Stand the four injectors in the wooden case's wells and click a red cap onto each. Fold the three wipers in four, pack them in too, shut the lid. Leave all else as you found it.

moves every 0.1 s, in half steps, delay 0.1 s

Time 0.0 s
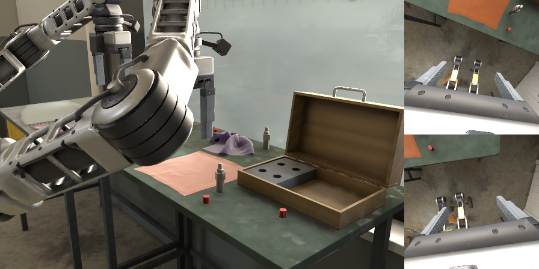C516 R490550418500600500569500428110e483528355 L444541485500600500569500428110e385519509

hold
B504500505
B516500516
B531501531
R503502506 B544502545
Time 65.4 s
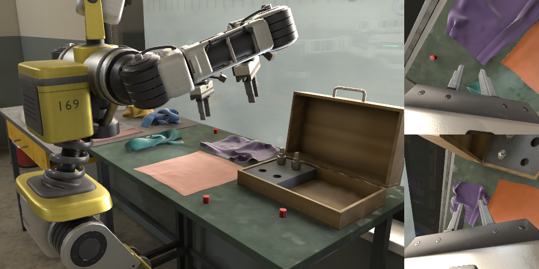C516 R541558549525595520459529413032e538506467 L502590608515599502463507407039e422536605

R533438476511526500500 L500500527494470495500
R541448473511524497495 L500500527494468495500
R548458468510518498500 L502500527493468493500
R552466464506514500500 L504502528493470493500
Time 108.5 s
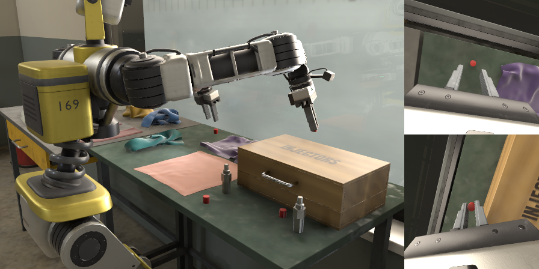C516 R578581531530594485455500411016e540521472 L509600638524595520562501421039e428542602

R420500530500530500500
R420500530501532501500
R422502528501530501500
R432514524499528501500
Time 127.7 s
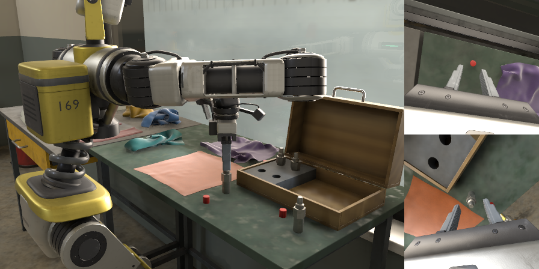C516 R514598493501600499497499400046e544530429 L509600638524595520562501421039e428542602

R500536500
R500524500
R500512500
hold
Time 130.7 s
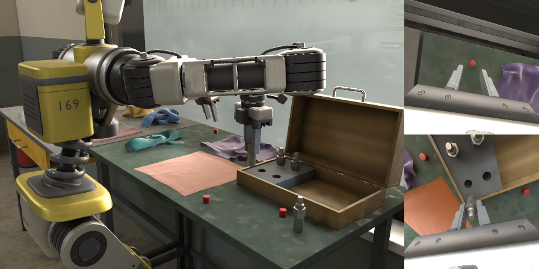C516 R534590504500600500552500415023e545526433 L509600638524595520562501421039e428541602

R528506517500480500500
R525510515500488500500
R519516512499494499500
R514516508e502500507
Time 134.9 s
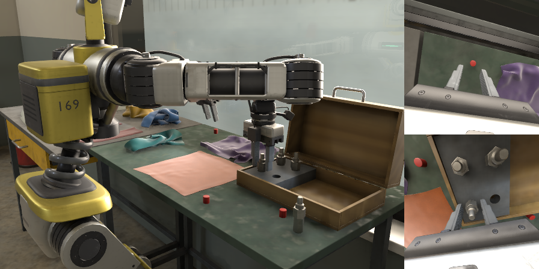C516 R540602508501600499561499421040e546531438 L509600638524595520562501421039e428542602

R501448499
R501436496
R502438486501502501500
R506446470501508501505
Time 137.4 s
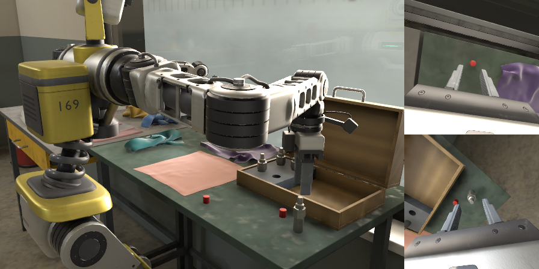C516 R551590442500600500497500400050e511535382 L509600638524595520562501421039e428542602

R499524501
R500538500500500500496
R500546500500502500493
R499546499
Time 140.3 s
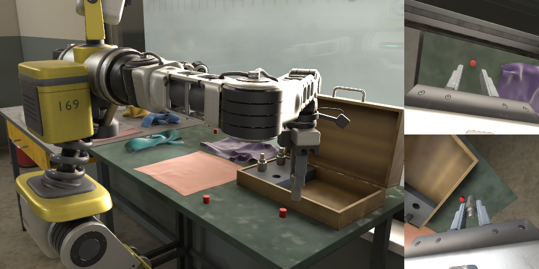C516 R550589453500600500511500401023e520532389 L509600638524595520562501421039e428541602

R496500570500474500500
R498500569500474500500e549484553 Le500502500
R498498569500472500500
R496496570501472499500
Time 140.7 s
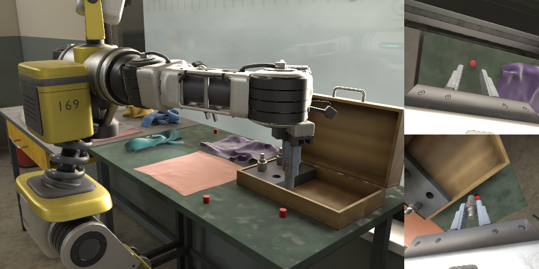C516 R550589468500600500531500405023e531529401 L509600638524595520562501421039e428542602

R494498568500474500500
R497498568500474500500
R498498569501474501500
R497500568501474501500
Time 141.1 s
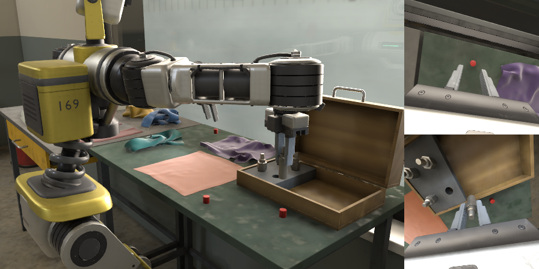C516 R549589483500600499550500413023e539528414 L509600638524595520562501421039e428542602

R495506558501480499500e520492554
R498510547501488499500e514492543
R501514531
R501516520500498500500
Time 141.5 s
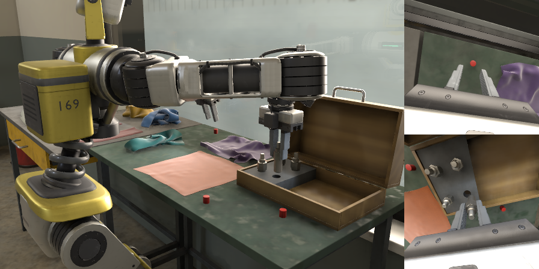C516 R549591495500600500560500420023e543527425 L509600638524595520562501421039e428542602

R499510510
hold
hold
hold
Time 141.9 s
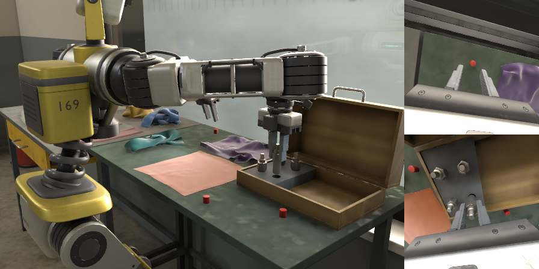C516 R549593497500600500561500421023e543527426 L509600638524595520562501421039e428542602

R500502497
R500506497
R500508497
R500510497
R500510500
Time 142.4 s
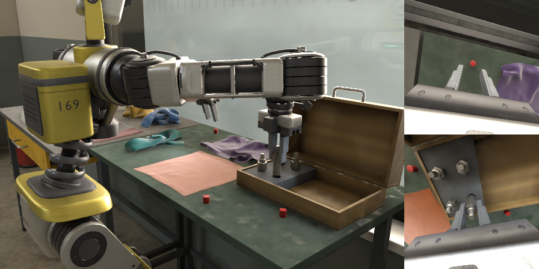C516 R549594497500600500561500421023e543528426 L509600638524595520562501421039e428542602

R500510500
R500510500
R500510500
R500510500
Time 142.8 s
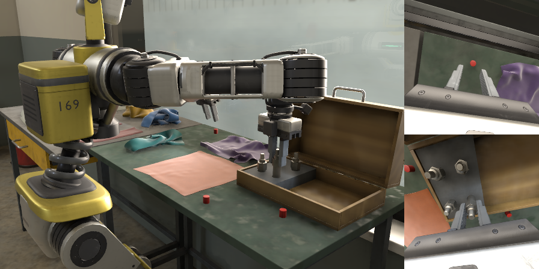C516 R549597497500600500561500421023e543529426 L509600638524595520562501421039e428542602

R500510500
R500510500
R500510500
R500510500
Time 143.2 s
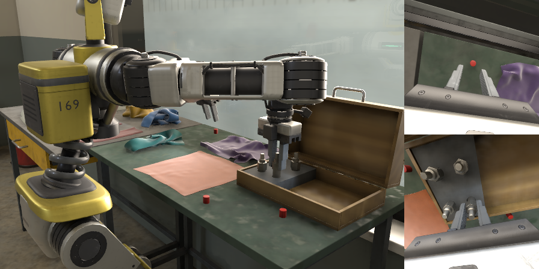C516 R549600497500600500561500421023e543530426 L509600638524595520562501421039e428542602

R500510500
R500510500
R500510500
R500510500
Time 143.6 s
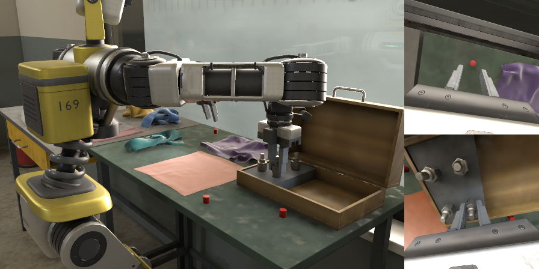C516 R549602497500600500561500421023e544531427 L509600638524595520562501421039e428542602

R500508500
R500504500
hold
hold
R500500500
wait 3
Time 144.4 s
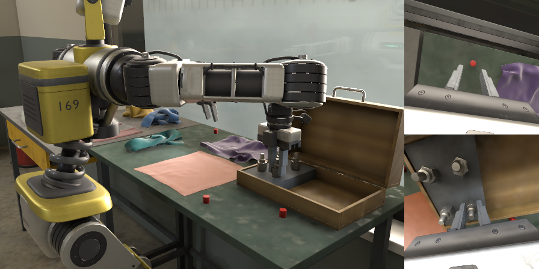C516 R549603497500600500561500421023e544531427 L509600638524595520562501421039e428542602

hold
hold
hold
hold
R500500500500500500517
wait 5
R500488500
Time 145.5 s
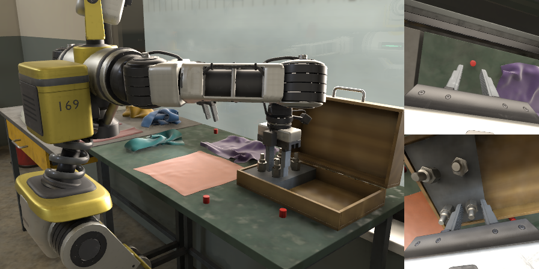C516 R549603497500600500561500421040e544531427 L509600638524595520562501421039e428542602

R500474500
R499456499
R498444496500500500503
R499446483500502500500
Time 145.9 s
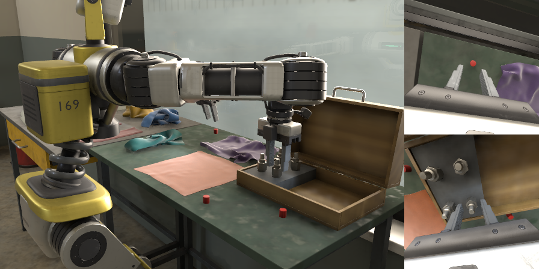C516 R548596496500600500561500421040e543528425 L509600638524595520562501421039e428542602

R497456468500506500495
R497476445500512500500
R496494431500514500500
R494504421499516501500
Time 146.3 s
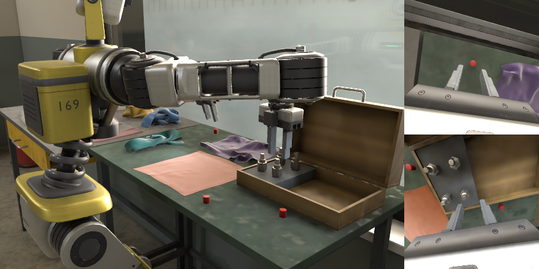C516 R548588487500600500556500417038e539528414 L509600638524595520562501421039e428542602

R493506420499516501497
R494508421500516500507
R496512422500516500500
R496524434499512501500
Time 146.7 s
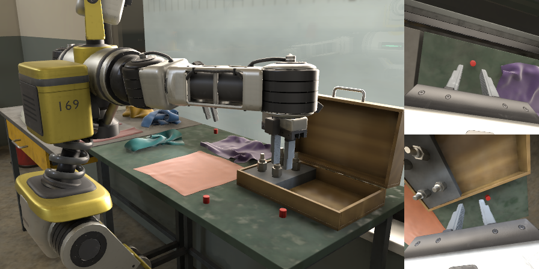C516 R546590470500600501545501411035e529531398 L509600638524595520562501421039e428542602

R497540448497508500500
R497548468
R498550482500502500503
R501542490
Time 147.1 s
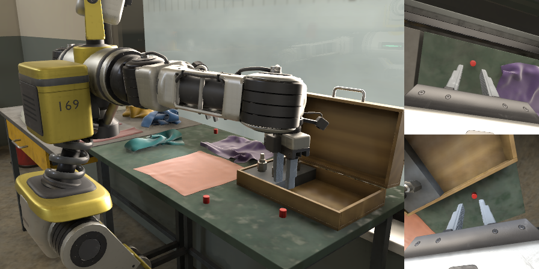C516 R545598460500600500541500409038e524533392 L509600638524595520562501421039e428542602

R501530493500500500496
R500514497
hold
hold
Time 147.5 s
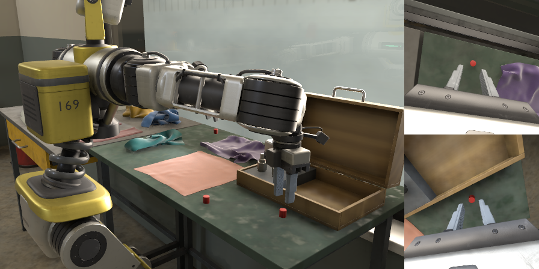C516 R546604459500600500540500409034e524533392 L509600638524595520562501421039e428542602

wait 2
R500508500
R500516500500500500503
R500526500
R500532500500500500495
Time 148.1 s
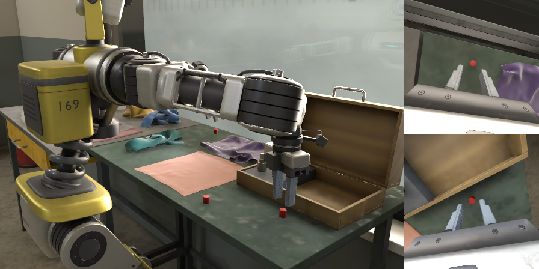C516 R545607459500600500540500409037e524534393 L509600638524595520562501421039e428542602

R500532500
R500528500
R500524500
R501516501
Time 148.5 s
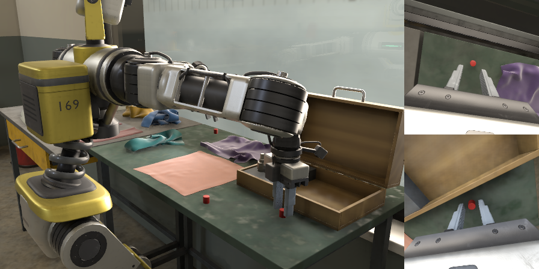C516 R546614459500600500541500409032e526534394 L509600638524595520562501421039e428542602

R500508500
hold
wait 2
R500500500500500500468
hold
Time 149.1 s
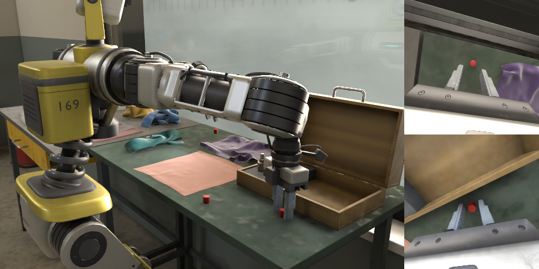C516 R545615459500600500541500409032e526535394 L509600638524595520562501421039e428542602

hold
hold
hold
hold
R500484500
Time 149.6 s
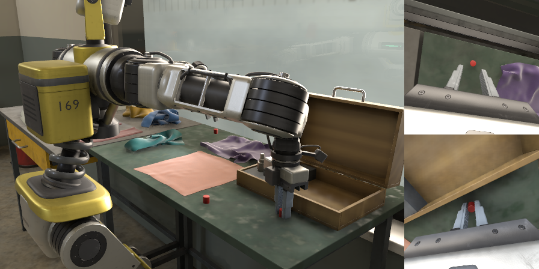C516 R545615459500600500540500409016e526535394 L509600638524595520562501421039e428542602

R500464500
R501446501
R503436508
R508432524500496500500
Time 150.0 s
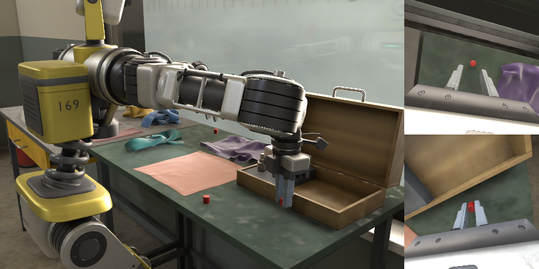C516 R546604460500600500541500409016e524533393 L509600638524595520562501421039e428542602

R517432540500490500500
R523438557499488501500e540478548 Le500502500
R527444568499486501500
R530452574500486500500
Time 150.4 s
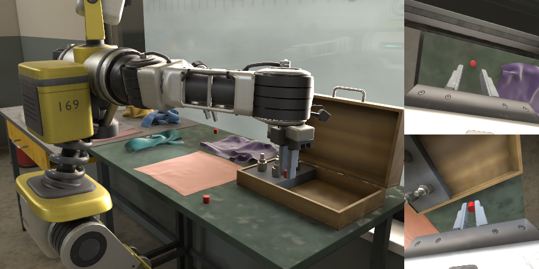C516 R551590471499600500548500412016e532529402 L509600638524595520562501421039e428542602

R528462575500488500500
R530474580501488499500
R530484585501490499500
R532492587501490499500
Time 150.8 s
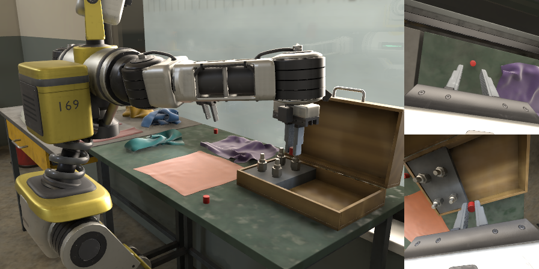C516 R557584489499600500556500417016e541526419 L509600638524595520562501421039e428542602

R530496585500492500500
R525500575500492500500
R522504561501494499500
R514510543e504496539
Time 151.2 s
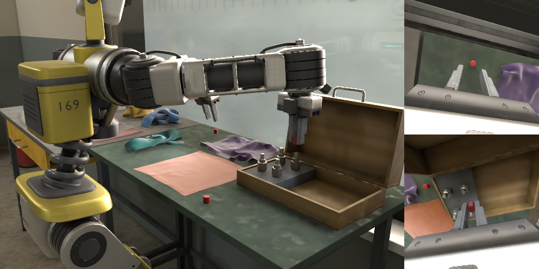C516 R563583505499600500561500420016e545525436 L509600638524595520562501421039e428542602

R508514529
R503508514
R500504503
hold
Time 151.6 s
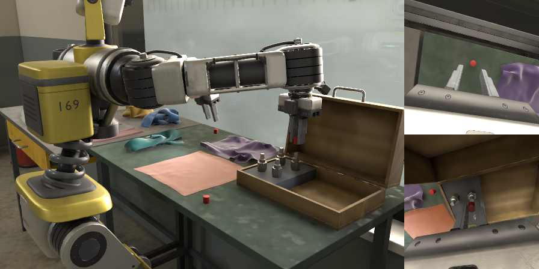C516 R564585509500600500561500421016e545525440 L509600638524595520562501421039e428542602

hold
R500508500
R500516500
R500518500
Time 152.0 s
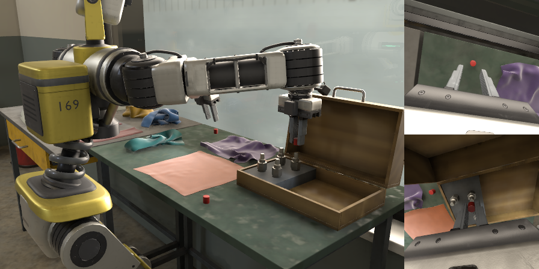C516 R564587509500600500561500420016e546525440 L509600638524595520562501421039e428542602

R500518500
R500518500
R500516500
R500510500
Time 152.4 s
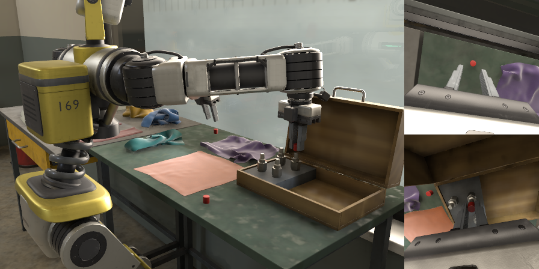C516 R564591509500600500561500420016e546527440 L509600638524595520562501421039e428542602

hold
hold
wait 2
R500504500
R500506500
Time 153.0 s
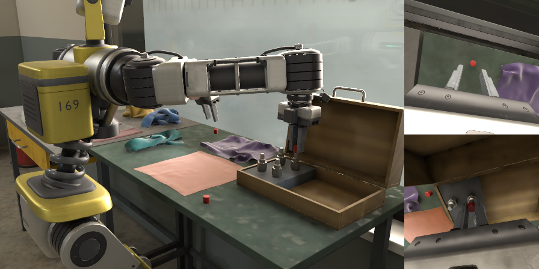C516 R564592509500600500561500420016e546527440 L509600638524595520562501421039e428542602

R500506500
R500506500
R500506500
R500506500
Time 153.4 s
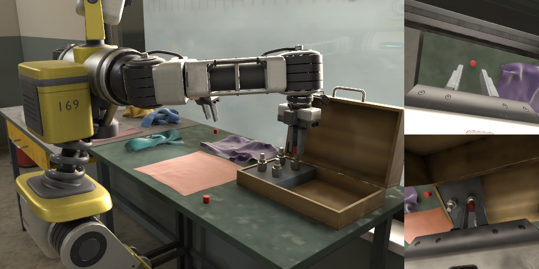C516 R564593509500600500561500420016e546528440 L509600638524595520562501421039e428542602

R500506500
R500506500
R500506500
R500506500
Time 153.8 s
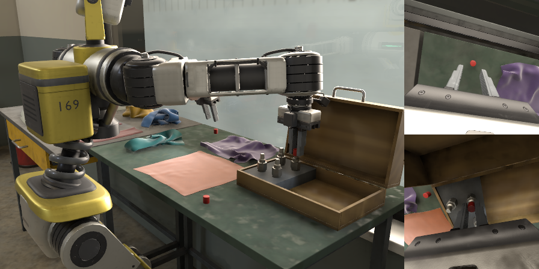C516 R564594509500600500561500420016e546528440 L509600638524595520562501421039e428542602

R500506500
R500506500
R500504500
R500504500
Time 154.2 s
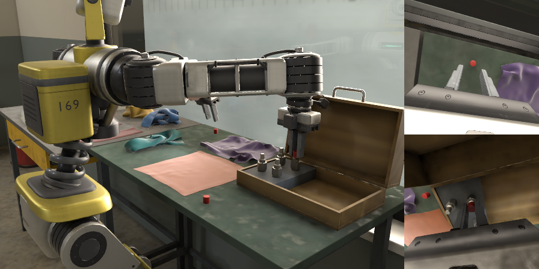C516 R564595509500600500561500420016e546529440 L509600638524595520562501421039e428542602

R500506500
R500506500
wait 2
R500506500
R500508500
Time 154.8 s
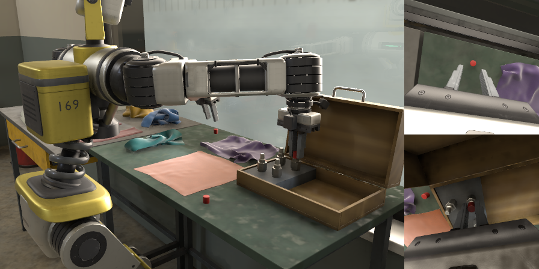C516 R564596509500600500561500420016e546529440 L508600638524595520562501421039e428542602

R500510500
R500512500
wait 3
R500508500
R500504500
R500502500
R500498500
R500494500
R500492500
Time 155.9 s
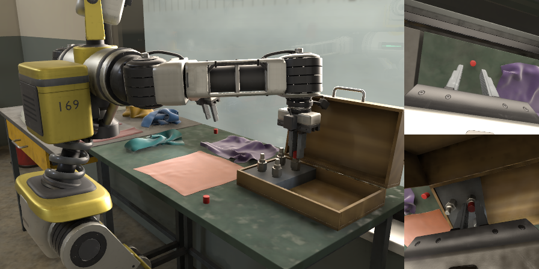C516 R564595509500600500561500421016e546529440 L509600638524595520562501421039e428542602

R500492500
hold
hold
hold
R500504500
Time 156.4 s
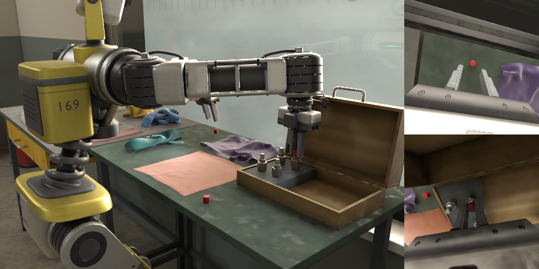C516 R564595509500600500561500420016e546529440 L509600638524595520562501421039e428542602

R500508500
R500506500
hold
hold
R500500500500500500516
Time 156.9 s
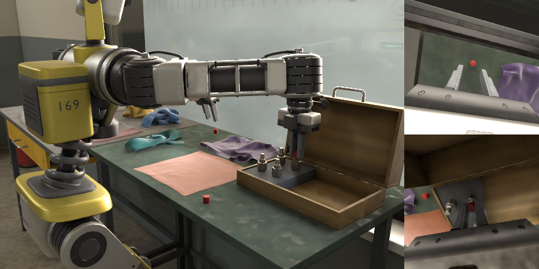C516 R564596509500600500561500420016e546529440 L509600638524595520562501421039e428542602

hold
hold
hold
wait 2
R499484499
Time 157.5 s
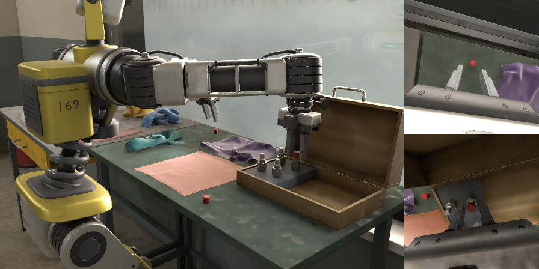C516 R564596509500600500561500420032e546529440 L509600638524595520562501421039e428542602

R497468497
R494454500
R492450503500504500500
R483462512500514497500
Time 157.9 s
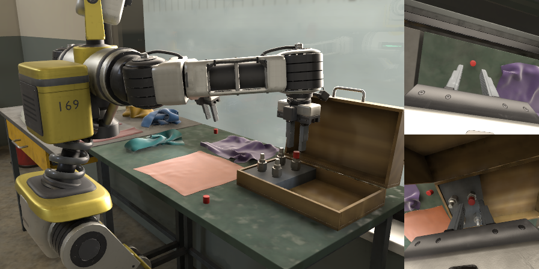C516 R563587509500600500560500420032e546526439 L509600638524595520562501421039e428542602

R475478521501526496500
R471488525501530496500
R470494527501532496500e499486521
R469496528501532496500
